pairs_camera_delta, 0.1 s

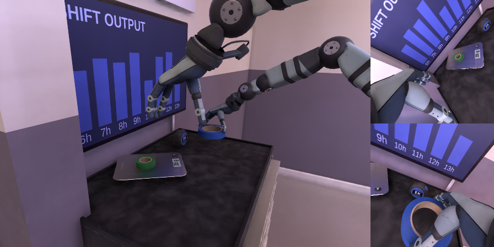R 105 21 882, -31 95 -3, -72 -21 66, 81, tips 13 -20 98, 18 95 101, 3 96 102, -11 94 100. L -12 -15 430, -2 96 29, 88 15 -44, 81, tips 13 10 103, 18 -89 104, 3 -89 105, -11 -90 102. Camera 357, 2 -96 -29

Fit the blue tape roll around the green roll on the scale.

R: position x=-24 y=+11 z=-44 rotation rx=-0.2 ry=+3.8 rz=+1.1 thumb thumb_x=-2 thumb_y=+14 thumb_z=+5 index index_x=-1 index_y=-9 index_z=+3 middle middle_x=+0 middle_y=-7 middle_z=+2 ring ring_x=+1 ring_y=-2 ring_z=+1 | L: position x=+0 y=+0 z=+1 rotation rx=+0.1 ry=+0.0 rz=+0.0
